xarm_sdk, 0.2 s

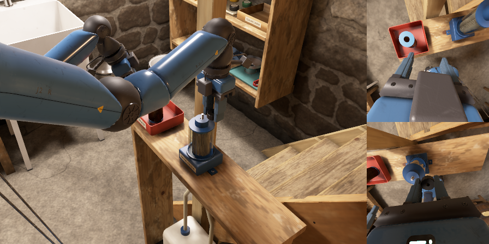R 619 43 220, 0 -1 -100, 23 -97 1, 32. L 486 280 190, 41 -11 -91, -23 -97 1, 70. Base. Camera 238 -594 781, 32 71 -63, 91 -42 0
right.set_servo_cartesian([619.2, 43.0, 219.5, 179.6, -0.1, 13.1])
right.set_gripper_position(293)
left.set_servo_cartesian([486.5, 279.6, 190.2, 179.6, -25.2, -13.3])
left.set_gripper_position(629)
base.move(0.0, 0.0, 0.0)

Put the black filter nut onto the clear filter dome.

right.set_servo_cartesian([612.6, 82.1, 216.2, 180.3, 0.1, 17.1])
right.set_gripper_position(7)
left.set_servo_cartesian([485.9, 282.1, 189.4, 179.8, -25.1, -13.3])
